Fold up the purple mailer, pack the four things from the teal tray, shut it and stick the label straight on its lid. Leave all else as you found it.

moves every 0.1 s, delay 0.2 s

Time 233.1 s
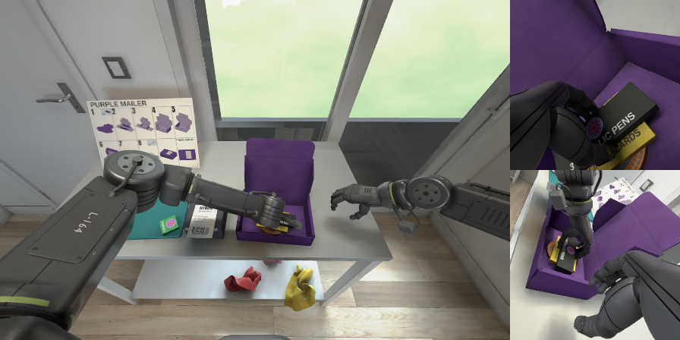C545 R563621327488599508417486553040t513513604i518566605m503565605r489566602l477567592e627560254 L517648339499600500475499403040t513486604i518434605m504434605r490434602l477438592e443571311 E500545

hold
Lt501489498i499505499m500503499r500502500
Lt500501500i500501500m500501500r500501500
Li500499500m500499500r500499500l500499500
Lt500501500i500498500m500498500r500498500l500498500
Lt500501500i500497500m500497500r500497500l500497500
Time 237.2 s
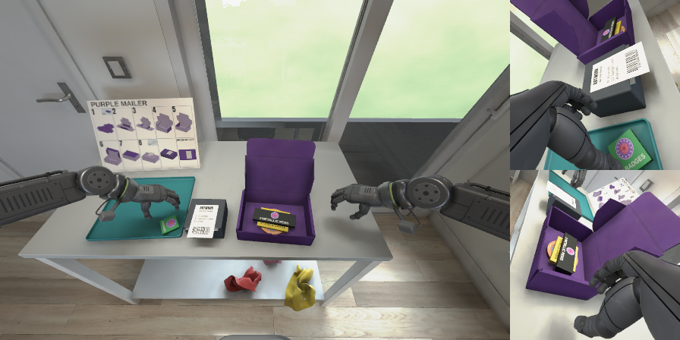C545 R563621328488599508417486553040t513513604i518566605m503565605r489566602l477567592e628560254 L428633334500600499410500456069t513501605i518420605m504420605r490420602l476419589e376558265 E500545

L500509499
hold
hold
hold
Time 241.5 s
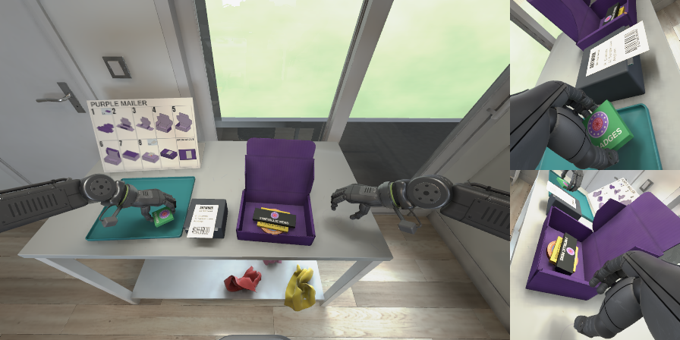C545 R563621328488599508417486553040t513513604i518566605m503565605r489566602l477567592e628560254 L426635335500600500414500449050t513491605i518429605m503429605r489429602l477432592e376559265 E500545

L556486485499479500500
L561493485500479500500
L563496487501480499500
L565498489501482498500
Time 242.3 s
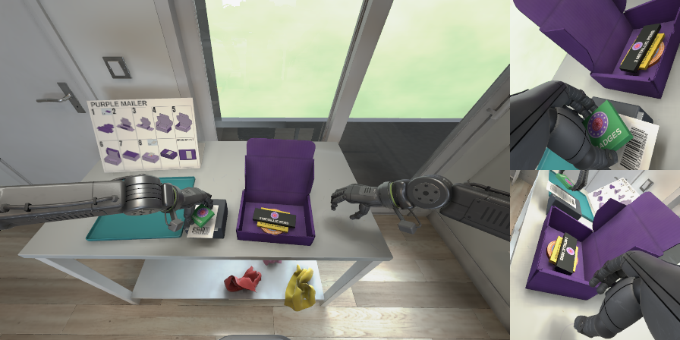C545 R563621328489599508417486553040t513513604i518566605m503565605r489566602l477567592e627560254 L463625328499600499442499419050t513491604i518429605m503429605r489429602l477432592e384557279 E500545

L565503494500490499500e561511547
L564503496500490499500e564509542
L562503500501491500500e566507536
L556504510501494500500
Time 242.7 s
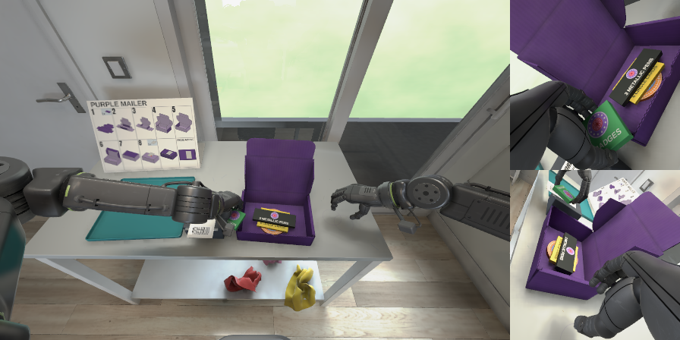C545 R563621328489599508417486553040t513513604i518566605m503565605r489566602l477567592e627560254 L486626326499600499453499412050t513491604i518429605m503429605r489429602l477432592e402561298 E500545

L549505520
L542505530500498499500
L536505532
L524503524
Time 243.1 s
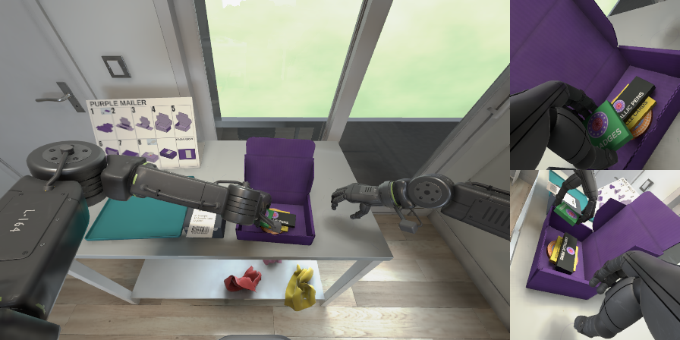C545 R563621327488599508417486553040t513513604i518566605m503565605r489566602l477567592e627560253 L507627329499600500461499408050t513491604i518429605m503429605r489429602l477432592e424563308 E500545

L511501512
hold
hold
L498500499
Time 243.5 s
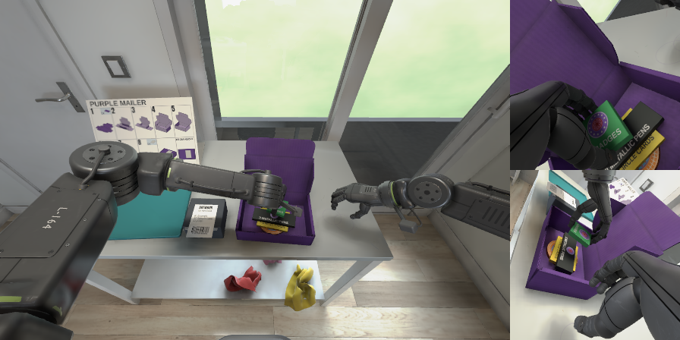C545 R563621327488599508417486553040t513513604i518566605m503565605r489566602l477567592e627560253 L517629337500600499462499407050t513491604i518429605m503429605r489429602l477432592e434565310 E500545

hold
hold
hold
L498500499
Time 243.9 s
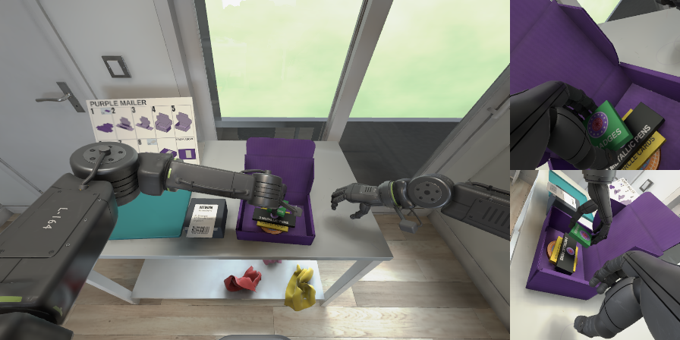C545 R563621328488599508417486553040t513513604i518566605m503565605r489566602l477567592e627560253 L517629338500600499462499408050t513491604i518429605m503429605r489429602l477432592e434566311 E500545

hold
hold
hold
L499514501e503507499
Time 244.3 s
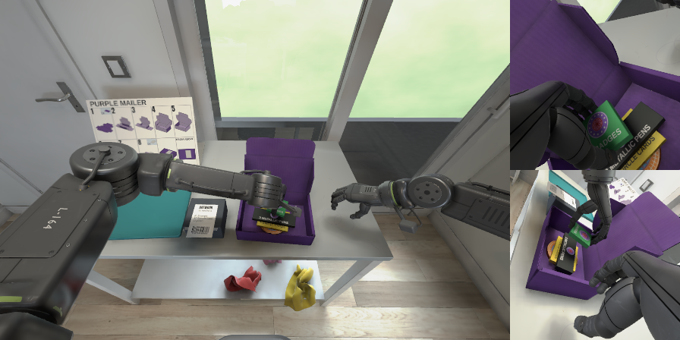C545 R563621327488599508417486553040t513513604i518566605m503565605r489566602l477567592e627560253 L517629338500600499462499408050t513491604i518429605m503429605r489429602l477432592e434566311 E500545

L499528503e505515498
L499535503e507517498
L499531501e507517498
L499524500
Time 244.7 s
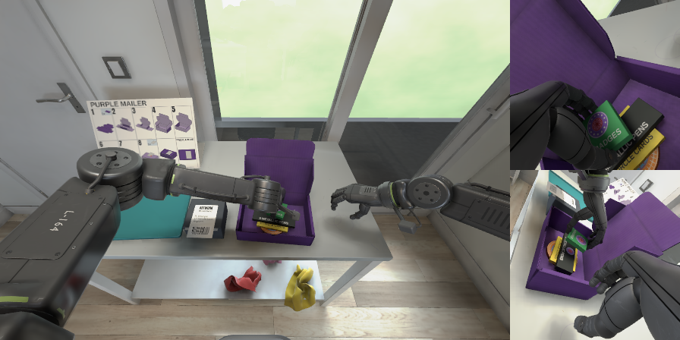C545 R563621328488599508417486553040t513513604i518566605m503565605r489566602l477567592e627560254 L517636339500600499462499408050t513491604i518429605m503429605r489429602l477432592e435569310 E500545

L499517499
L499510499
hold
L499501499
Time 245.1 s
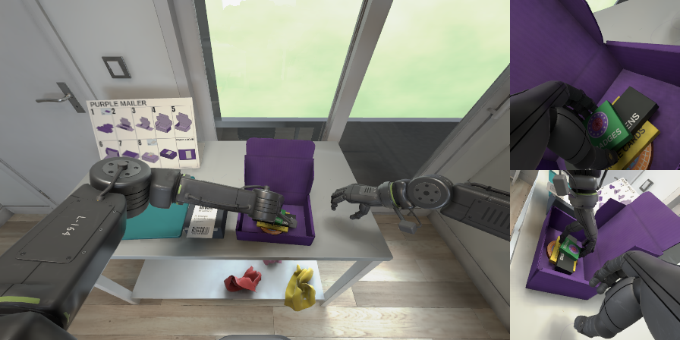C545 R563621327488599508417486553040t513513604i518566605m503565605r489566602l477567592e627560253 L517644339500600499462499408050t513491604i518429605m503429605r489429602l477432592e436574309 E500545

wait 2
Rt500505500i500495500m501495500r500495500l500496500 Lt499489499i499506500m500504500r501502500
Lt501500500i500501500m500501500r500501500
Rt500505500i500495500m500495500r500495500 Lt500501500i500499500m500499500r500499500l500499500
Rt500504500i500495500m500495500r500495500l500496500 Lt500501500i500498500m500498500r500498500l500498500
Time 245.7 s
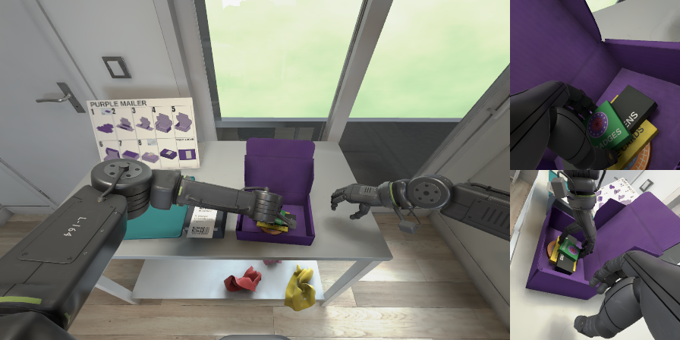C545 R563621328488599508417486553038t513514604i518565605m503564605r489565602l477566592e627560254 L517645339500600500462500408050t513491604i518429605m503429605r489429602l477432592e437575309 E500545

Rt500504500i500495500m500495500r500495500 Lt500501500i500497500m500497500r500497500l500497500
Ri500495500m500495500r500495500l500496500 Lt500502500i500497500m500497500r500496500
Rt500504500i500495500m500495500r500495500l500496500 Lt500509500i500492500m500492500r500492500l500492499
Rt500504500i500495500m500495500r500495500l500496500 Lt500513500i500488500m500488500r500490500l500488497
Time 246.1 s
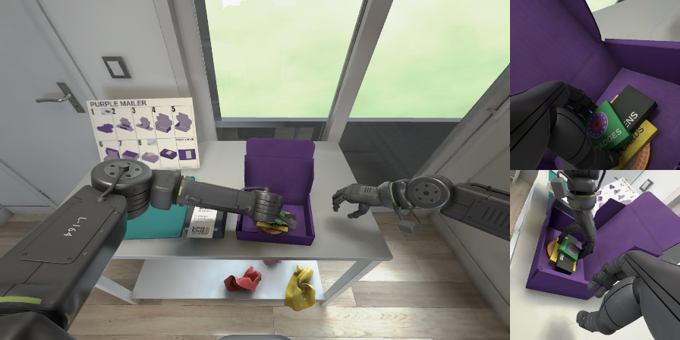C545 R563621328488599508417486553025t513519604i518558605m503557605r489558602l477561592e627560254 L517645339500600500462500408055t513494604i518427606m503427605r490427602l477430592e437575309 E500545

Rt500504500i500495500m500495500r500495500l500495500 Lt500514499i500489499m500486500r500488499l500487495
Rt500504500i500495500m500495500r500495500l500495500 Lm500491500r500493500l500490495
Rt500504500i500495500r500496500l500495500 Li500497499r500494500
Rt500504500l500495500 Lr500497500
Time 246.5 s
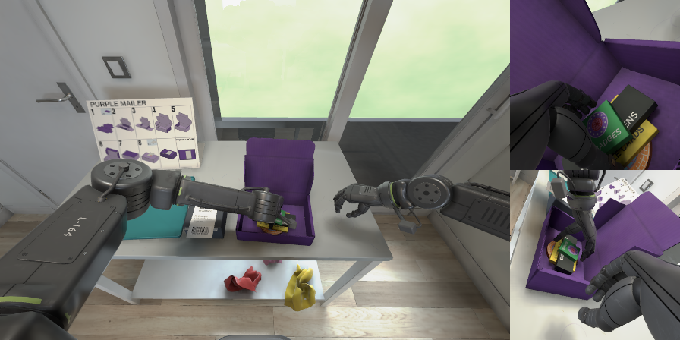C545 R563621327488599508417486553015t513524604i518552605m504551605r489552602l477556592e627560253 L517645339500600499462499408080t513507604i518414605m503415606r489416602l477419589e437575309 E500545

Rt500504500m500499500
Rt499504500 Li500499500
Rt500506498i499497499m500498499
Rt500501500i499500500m500499500
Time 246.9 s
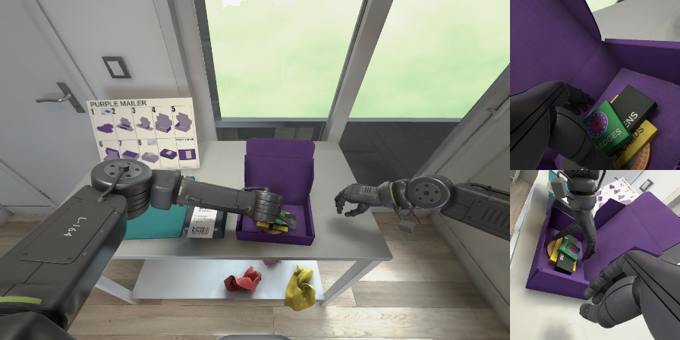C545 R563621327488599508417486553007t513528604i518547605m504548605r489548602l477550592e627560254 L517645339500600499462499408081t513510603i518412604m503411606r489410602l477414587e437575309 E500545

Rt500501500i500501500m499500500
Rm500501500
L499493498
L499483497
L498468495501500500500
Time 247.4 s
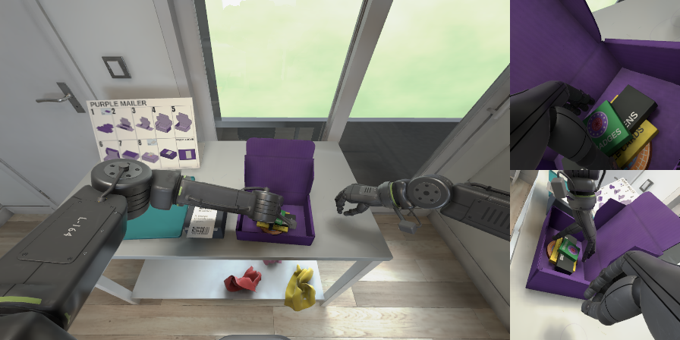C545 R563621327488599508417486553003t513531604i517547605m503547605r489548602l477550592e627560254 L517645339500600499462500408081t513510603i518411604m503411606r489410602l477414587e437575309 E500545

L496453493502501500500e489474503
L495442492504501498500e487466503
L495436495508502496500
L495434498511503495500
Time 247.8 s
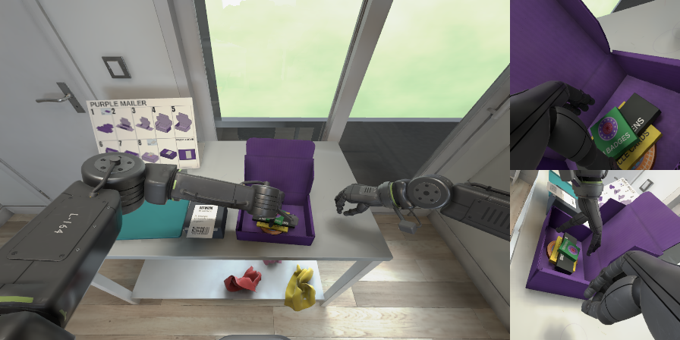C545 R563621327488599508417486553003t513532604i518547605m504547605r489548602l477550592e627560253 L517636338500600501462501408081t513510603i518411604m503411606r489410602l477414587e434570310 E500545

L495433501512504495500
L496434505512504495500e485468496
L498435511510503496500e489467496
R497502500501497503500 L501437518507501497500e494465496
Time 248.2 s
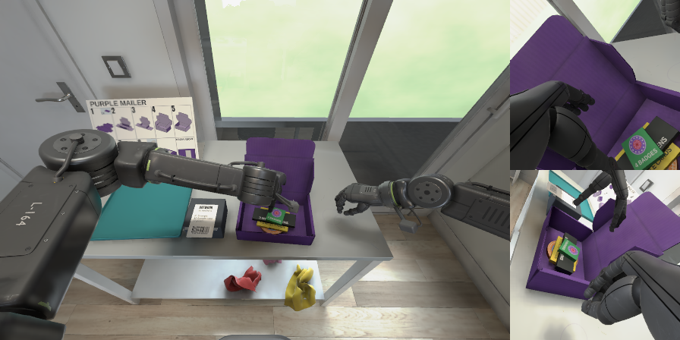C545 R563621327488599508417486553003t513532604i518547605m504547605r489548602l477550592e627560253 L515612337506599512459513410081t513510603i518411604m503411606r489410602l477414587e428558310 E500545

R495506501503493508500 L504439525
R493509502505489512500 L506442531501499499500
R492510504506487514500 L508447537500498499500
R491511504507487515500 L509460544500498500500
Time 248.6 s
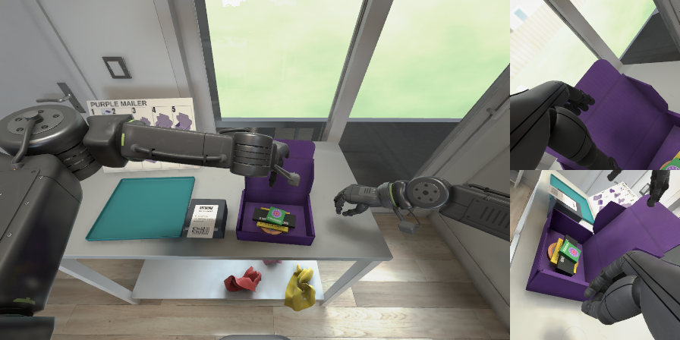C545 R562622328484598508415482550003t513532604i518547605m504547605r489548602l477550592e627561254 L516590344510597521458523412081t513510603i518411604m503411606r489410602l477414587e426546309 E500545

R491512504507487516500 L510478551499499500500e525492504
R489512504507487516500 L510494556
R487513505507487516500 L511504559499500500500
R481515505506488514500e487529519 L510513554499499501500
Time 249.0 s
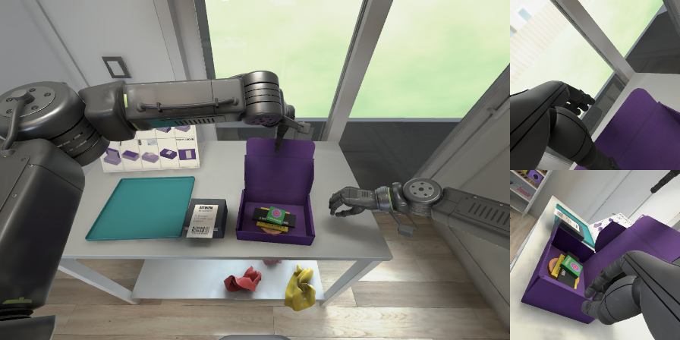C545 R559626329466593511413464535003t513532604i518547605m504547605r489548602l477550592e626565258 L519575359509598520459522411081t513510603i518411604m503411606r489410602l477414587e432540309 E500545

R473518504505490511500e485534518 L508521543499499501500
R473520502503493507500e485533514 L504530527499499501500
R481519500e488527508 L501536512499500501500
R491515500e492518503 L499532502499500501500
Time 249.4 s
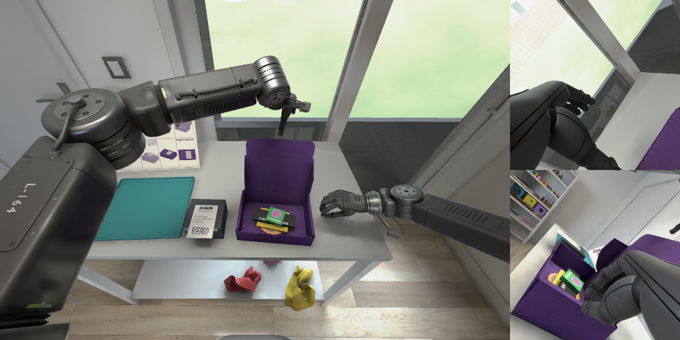C545 R552631331448585511417447519003t513532604i518547605m504547605r489548602l477550592e621575263 L523579378508598517459519411081t513510603i518411604m503411606r489410602l477414587e444544311 E500545

R497508499 L499520498
L499508498
hold
hold
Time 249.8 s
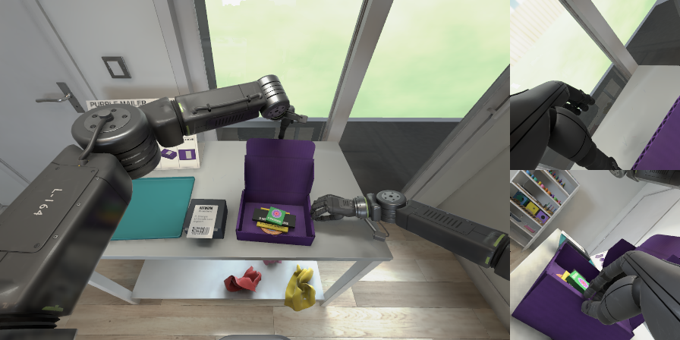C545 R548637332445583510418444515003t513532604i518547605m504547605r489548602l477550592e618582265 L524590381507599515459517410081t513510603i518411604m503411606r489410602l477414587e447549312 E500545

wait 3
R498499499 L498498498
R497498499
hold
hold
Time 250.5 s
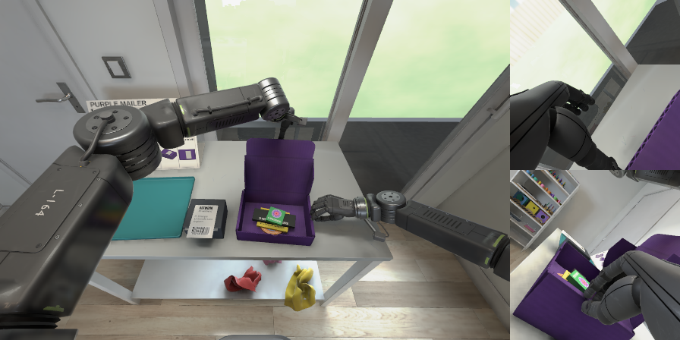C545 R548637332445583510418444515003t513532604i518547605m504547605r489548602l477550592e618582265 L524590381507599516459517410081t513510603i518411604m503411606r489410602l477414587e447550312 E500545

hold
R499500499
R499502499
R499503499
hold
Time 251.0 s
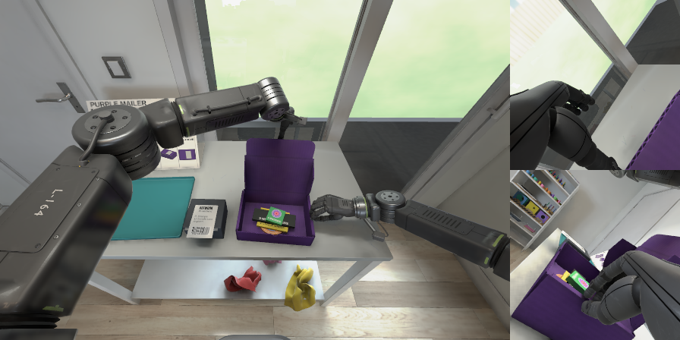C545 R547637332445583510418444515003t513532604i518547605m504547605r489548602l477550592e618582265 L524590381507599516459517410081t513510603i518411604m503411606r489410602l477414587e447550312 E500545

R499501499500500500500
R499501499m500499501
hold
hold
R499503499 L498499485499500500500
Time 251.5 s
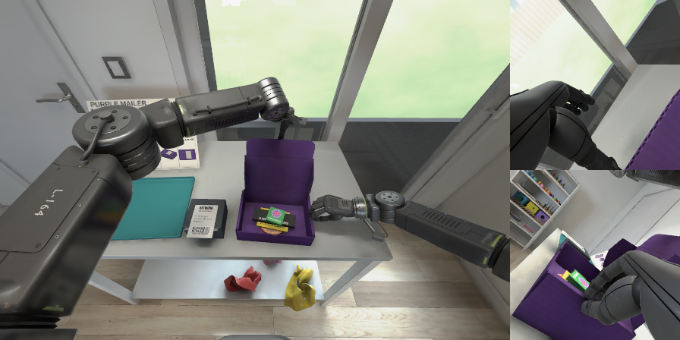C545 R547637332445583511419444515003t513532604i518547605m504548605r489548602l477550592e618583266 L524590381507599516459517410081t513510603i518411604m503411606r489410602l477414587e447550312 E500545

R499504499 L497500472498500501500
L495500461498500501500
R498505499m500498500 L495502458497501501500e481492498
Rm500497500 L496505456498502501500e482495498
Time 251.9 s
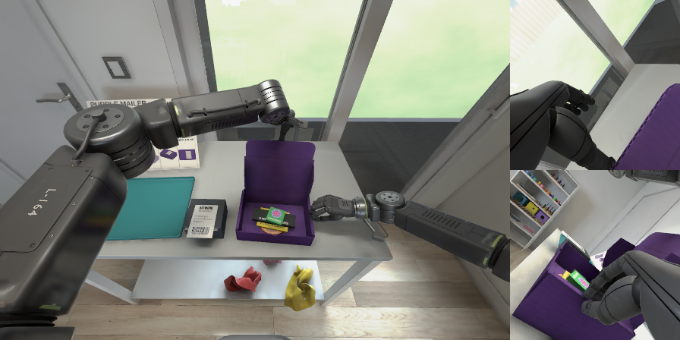C545 R548637332445583511419444515004t513532604i518547605m503549605r489548602l477550592e618583266 L523590375506599515459516410081t513510603i518411604m503411606r489410602l477414587e445549312 E500545

L497508455499503500500e483497498
Rm500497500 L497512454500504500500
Rm500496500 L497516455501505499500t501502499
L497519456502506498500
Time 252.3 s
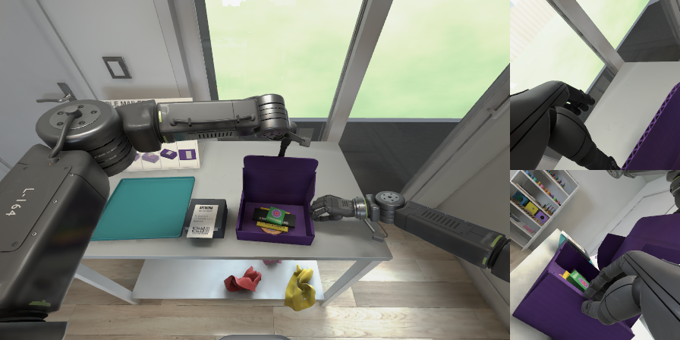C545 R547638332445582511419443515004t513532604i518547605m503549605r489548602l477550592e618583266 L523592360506599514457515411081t512509604i518411604m503411606r489410602l477414587e438547311 E500545

L498522457503507498500t501503499
Rm500496500 L498524458503507498500t501503499
L498525462503507498500t501503499e489517499
Rm500496500 L499517473502505498500t501504499e493511498
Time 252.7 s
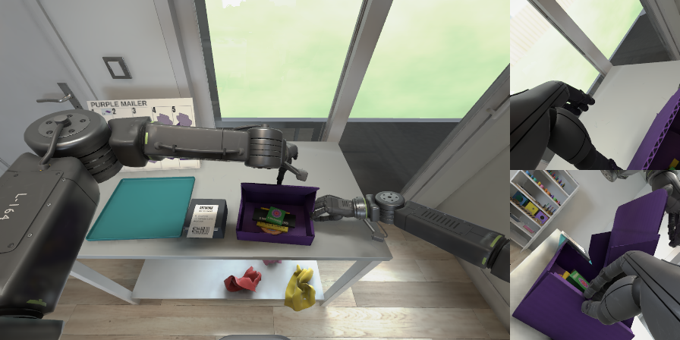C545 R548638332444582511419443515003t513532604i518547605m503548605r489548602l477550592e618583266 L522599345509598517451519415081t512509603i518411604m503411606r489410602l477414587e432551311 E500545

Rm500495500 L499508486e497505500
Le499502499
hold
R499505499
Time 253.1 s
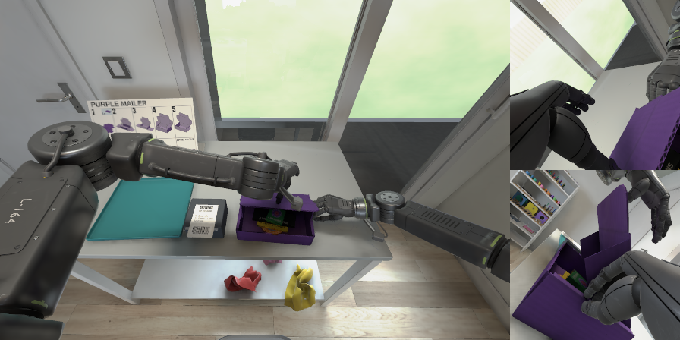C545 R548638332444582511419443515003t513532604i518547605m503548606r489548602l477550592e618583266 L522605337512598519447522418081t512511603i518411604m503411606r489410602l477414587e429556311 E500545

Lt501501499
hold
Rm500495499 L499500500
L499501501
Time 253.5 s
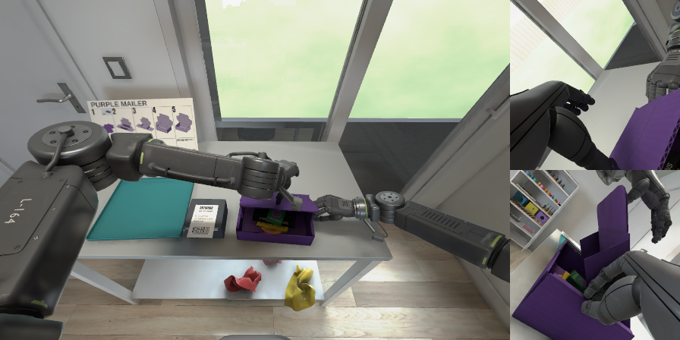C545 R548637332444582511419443515003t513532604i518547605m503548606r489548602l477550592e618583266 L522604337512598518447522418081t513512603i518411604m503411606r489410602l477414587e429555310 E500545

Lt499500500
Rm501495498 L500501501t498500500
Lt501500500
Lt499500500
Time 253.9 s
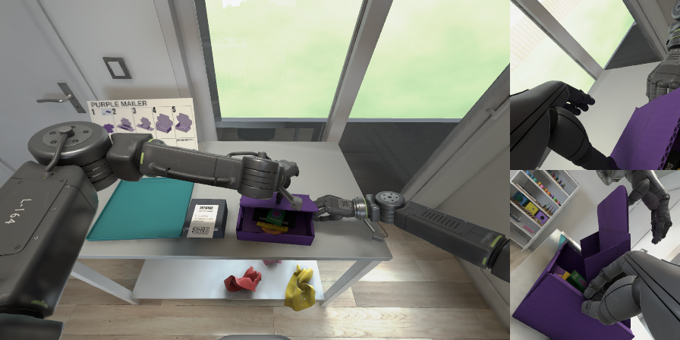C545 R548637332444582511419443515003t513532604i518547605m503548606r489548602l477550592e618583266 L522605337512598518447522418081t513512602i518411604m503411606r489410602l477414587e429555310 E500545

R499505499 Lt503500500
Lt499499500
Rt500498500i500502500m500497498r500502500l500502500 Lt503500500
R502498500499500498500t500492500i500507500m500503499r500507500l500505500 Lt499499500
R507488501499500496500t500487500i500512500m500507499r500512500l500511500e504494497 Lt503500500
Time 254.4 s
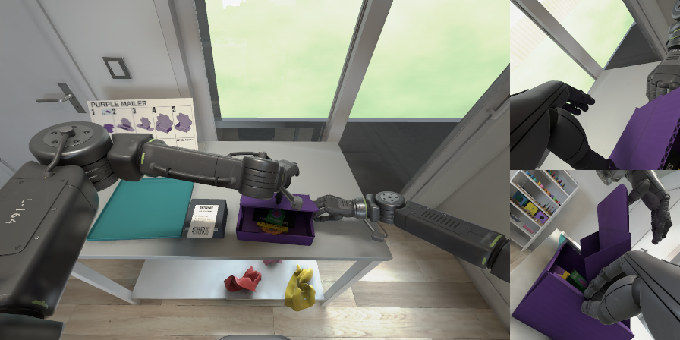C545 R548638332444582511419443515003t513532604i518547605m503548605r489548602l477550592e618583266 L522605337512598518447522418081t512511602i518411604m503411606r489410602l477413587e429555310 E500545

R516478503498500491500t500483500i500516500m501514499r500516500l500516500e507486496 Lt499499500
R525474505498500487500t500482500i500518500m500518501r500518500l500517500e509479496 Lt503500500
R524477510500500483500t500482500i500518500m500519501r500514501l500518498 Lt499499500
R515482515503501482500t500482500i500518500m499521501r500516500l500516496 Lt502500500
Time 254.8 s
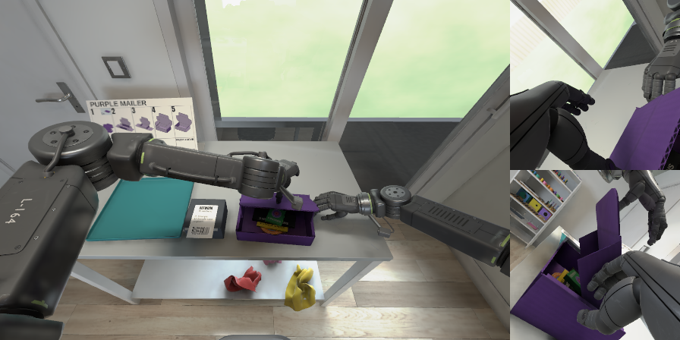C545 R551633333450586510415449516030t513517604i518561605m504558604r489562602l477563592e619581264 L522605337512598518447522418081t512510603i518411604m503411606r489410602l477413587e429555310 E500545

R500486522507501482500t500484500i500515500m500520500r500516500l500514495 L498508491502502499500t499500500
R488489526511502484500t500486499i500513499m500516500r500516499l499511495 L498519481503505498500t503501500
R479492528513502484500 L498529473504506497500t499500500e494523498
R476493529515503485500m500504500 L498533471504507496500t503501500
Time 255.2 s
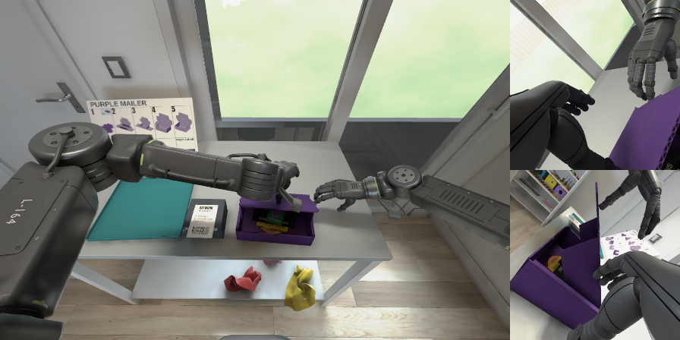C545 R556627339469594514407468515075t513495605i518584605m503583605r489583603l477584588e621574266 L522606335512597519446523419081t512509603i518411604m503411606r489410602l477413586e428556310 E500545

R475493529515502485500 L498534473505506496500
R475493529516502486500 L498534475504506496500t500501500
R475493529515502486500e484491527 L499530480504505496500t499501499
R475494528515502486500 L499525485504504497500t502502499
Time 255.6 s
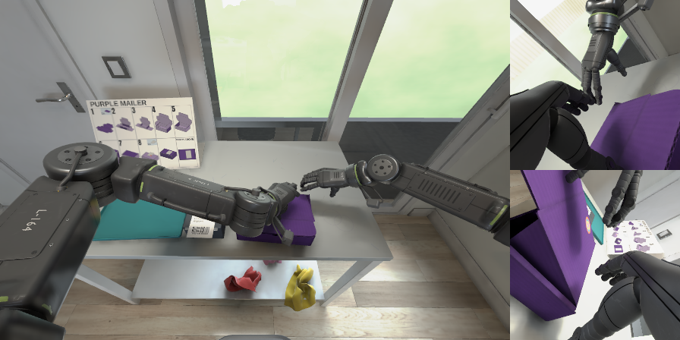C545 R549625350488594531402483513081t513490603i518589604m503589605r489590602l476588586e617572274 L522617326518596523440530425081t514509603i518411604m503411606r489410602l477413586e426565309 E500545

R476498518507501489500 L499521489504503497500t500502499
R477506504495501494500 L498519490503503497500t503502500e496517494
R478512493485500499500 L498514492t501501500e497511496
R479514488481500501500 L499508495t499501500
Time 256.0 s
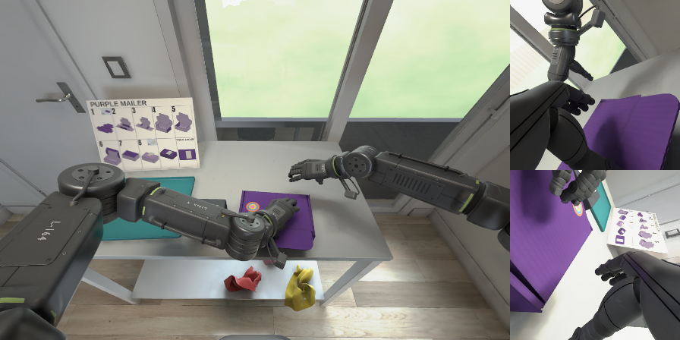C545 R542624359502590543401496514081t513490603i518589604m503589605r489590602l476588586e611570283 L522626321523594527438535430081t513510603i518411604m503411606r489410602l477413586e425575306 E500545

R480515487480500502500 Lt499501500
R480515487479500502500 Lt502501499
R481516488480500502500 Lt500501499
R482516489482500501500
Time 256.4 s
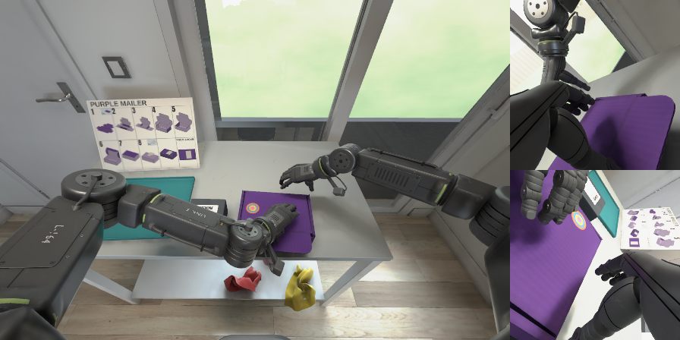C545 R535630355502598521401499515081t513490603i518589604m503589605r489590602l476588586e605571289 L522629320524593527438537431081t513510603i518411604m503411606r489410602l477413586e424578305 E500545

R487516491487500501500 Lt499500500
R493515494 L499499499501500499500t502500500
R497511497 L499502493505500496500t501499500
R499508498 L500505485509500492500t499500501
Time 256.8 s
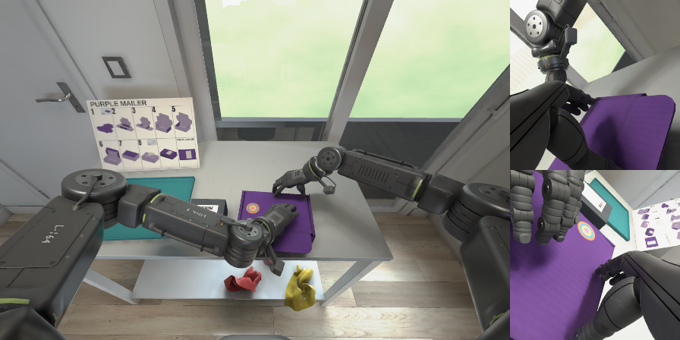C545 R529636351500600501401500515081t513490603i518589604m503589605r489590602l476588586e599575294 L522629320525593527438537431081t514510602i518411604m503411606r489410602l477413586e424577305 E500545

L498509483513500488500t497500501
L496513488515500486500
Rm501501501 L496517494514500487500t500501500e490532480
Rt501500500 L496521500511500490500t502501500
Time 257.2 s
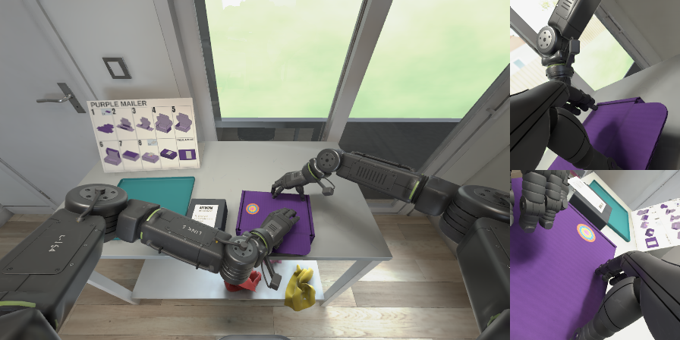C545 R528637352498600501401498515081t512489603i518589604m503589604r489590602l476588586e598576295 L522631317533587537442550436081t512510603i518411604m503410606r489410602l477413586e422585303 E500545

L497519502507501494500
Rm501502502 L498513503
Lt502503499
hold
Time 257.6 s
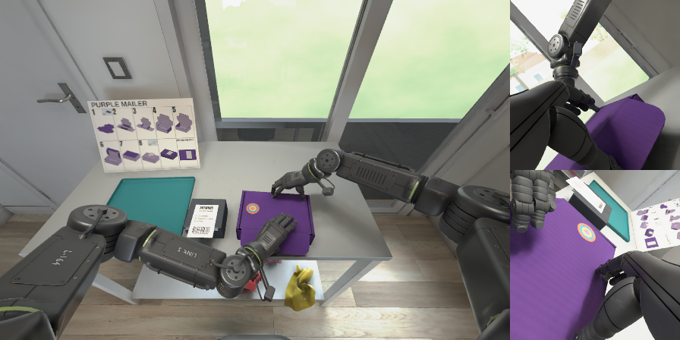C545 R529637352498600501401498515081t512489603i518589604m503589604r489590602l476588586e598577295 L521636316542578547447563443081t513509604i518411604m503410606r489410602l477413586e420594297 E500545

R500503501502500497500t501501500m501503501 Lt500503499
R500497505506500497500 Lt500502499
R500495510512500496500
R501496516517500497500e504494499 Lt499501500
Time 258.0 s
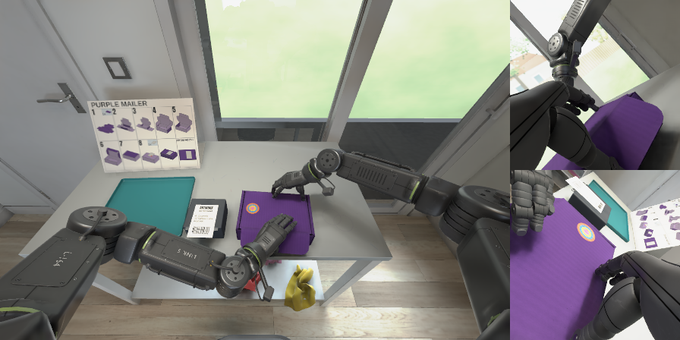C545 R529636352498600502401498515081t513489603i518589604m504589606r489590602l476588586e598577295 L521637317543577547448563443081t515511603i518411604m503410606r489410602l477413586e419595297 E500545

R501497517521500497500m499499499e505494498 Lt499501500
R502499518522500498500t499500500
R501501518522500498500 Lt497501500
R501505518522500498500m500499500 Lt496500500
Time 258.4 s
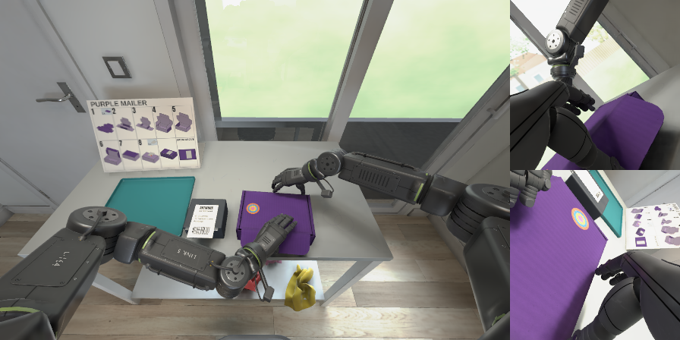C545 R529635358502597523401498515081t513490603i518589604m504591606r489590602l476588586e600574294 L521637316543577547448563443081t516511603i518411604m503410606r489410602l477413586e419595296 E500545

R500515512517500498500
R500525504510499499500 Lt496500500
R500526496 Lt495500500
R499518490502500500500
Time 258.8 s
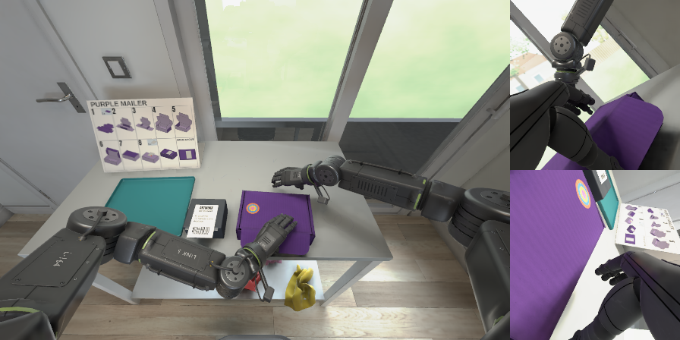C545 R530638364504589544401497514081t512490603i518589604m504590605r489590602l476588586e600576293 L521637316543577547448564443081t515511603i518411604m503410606r489410602l477413586e419595296 E500545

R499509490 Lt495499500
R499504492 Lt497499500
R499503494t503500500
Lt498497501
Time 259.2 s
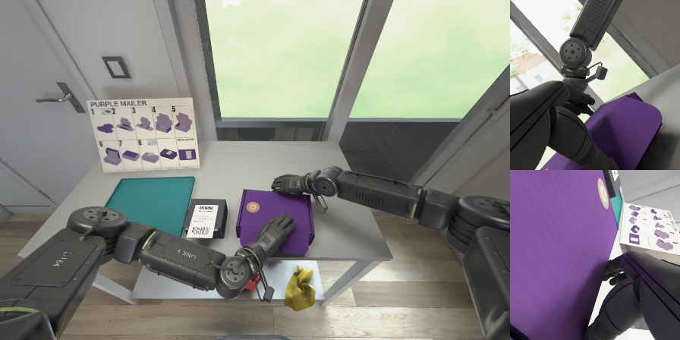C545 R530644363503588547401496514081t510490603i515589604m504589605r489590602l476588586e600580291 L521637316543577547448564443081t512513602i518411604m503410606r489410602l477413586e419595296 E500545

Rt505500500 Lt498496501
Ri504501500 Lt498495501
Rt505499500 Lt498494502
Rt506500501
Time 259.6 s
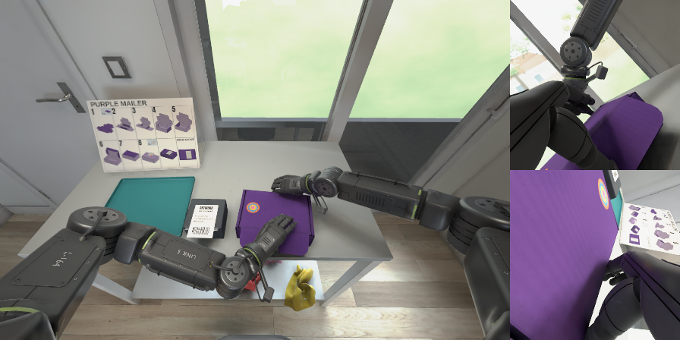C545 R530644362503588547401496514081t510490603i515589604m504589605r489590602l476588586e601580291 L521637316543577547448563443081t512514602i518411604m503410606r489410602l477413586e419595296 E500545

Rt506501501i505500500 Lt499493502
hold
Rt506503501i505500500 L499501500501500499500t499493502
Ri505501500 L497506498503501498500t498493502
Rt505502500 L495513495504503496500t498492502
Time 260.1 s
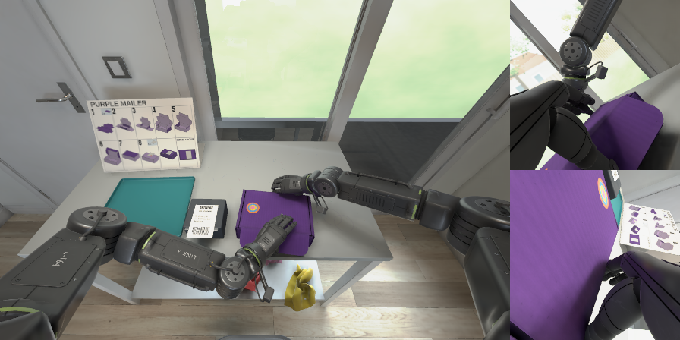C545 R530644362503588547401496514081t512490603i517589604m504589605r489590602l476588586e601580291 L521637316543577547448563443081t512513602i518411604m503410606r489410602l477413586e419595296 E500545

Rt505502500 L495517497505503495500t499493502
Rt505502500 L496518501505502495500
Rt505501500 L497514506505501496500t500500499
Rt505501500i503498500 L499509510t500502499e502502499
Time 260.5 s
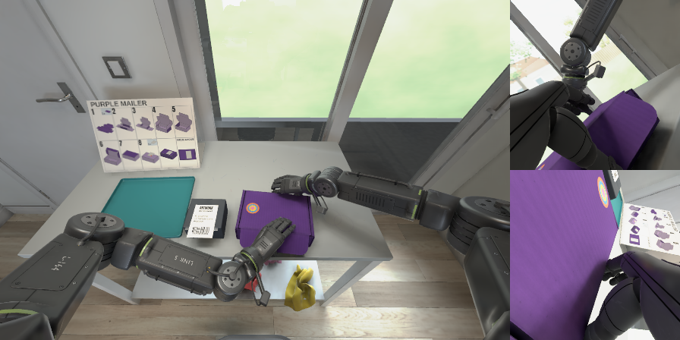C545 R530644362503588547401496514081t515492603i518590604m504589605r489590602l476588586e601580291 L520640315547574548449567446081t511505604i518411604m503410606r489410602l477413586e418597293 E500545

Rt504500500 L499499512503500498500t498501499e502497503
Rt502500500 L500492511
Ri502500500 L500487510501500500500
Rt501500500 L501484510500500501500t495496500
